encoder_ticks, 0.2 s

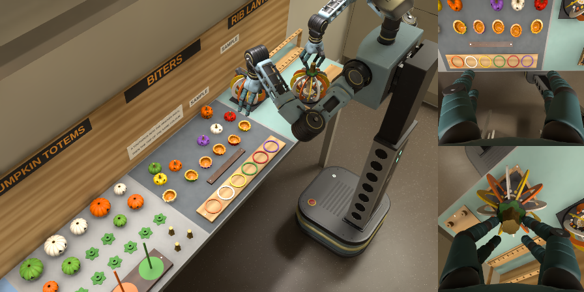R joints 106 29 -107 116 99 -76 28, 375 -53 196, 0 -1 -100, 55 83 -1, 36, tips 18 -26 131, 19 26 131, -19 26 131, -19 -26 131. L joints -61 83 88 112 98 -116 107, 338 458 339, 0 0 -100, 0 -100 0, 112, tips 19 66 131, 19 -66 131, -19 -66 131, -19 66 131. Torso joints 740. Base. Camera -385 1499 1514, 44 -50 -75, -76 -64 -2
3251,2376,826,3370,3169,1186,2362,36,18,-26,131,19,26,131,-19,26,131,-19,-26,131,1355,2995,3046,3326,3158,734,3269,112,19,66,131,19,-66,131,-19,-66,131,-19,66,131,740,0,0,2048

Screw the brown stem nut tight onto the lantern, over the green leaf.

3230,2354,846,3346,3161,1176,1936,36,18,-26,131,19,26,131,-19,25,130,-19,-26,131,1355,2995,3047,3326,3158,732,3269,112,19,66,131,19,-66,131,-19,-66,131,-19,66,131,739,0,0,2048
